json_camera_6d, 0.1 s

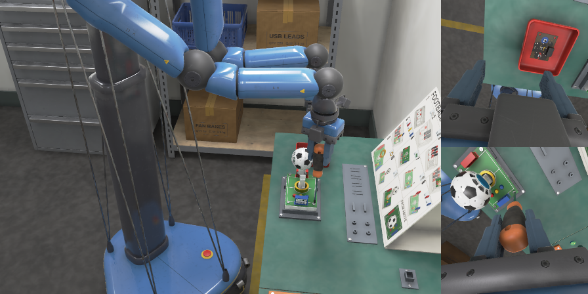R 263 27 1349, 3 80 60, 82 32 -47, 33. L 295 -95 1667, 3 80 60, -15 59 -79, 84. Base. Camera 1045, -3 -80 -60
{"right": {"position": [0.263, 0.027, 1.349], "rotation": [0.572, -0.502, 0.648, 0.819, 0.323, -0.474], "gripper": 0.033}, "left": {"position": [0.295, -0.095, 1.667], "rotation": [0.989, 0.062, -0.137, -0.147, 0.595, -0.791], "gripper": 0.084}, "base": [0.000, 0.000, 0.000]}

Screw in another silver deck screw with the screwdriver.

{"right": {"position": [0.262, 0.026, 1.349], "rotation": [0.112, -0.595, 0.796, 0.993, 0.043, -0.108], "gripper": 0.000}, "left": {"position": [0.295, -0.095, 1.667], "rotation": [0.989, 0.061, -0.137, -0.146, 0.594, -0.791], "gripper": 0.084}, "base": [0.000, 0.000, 0.000]}
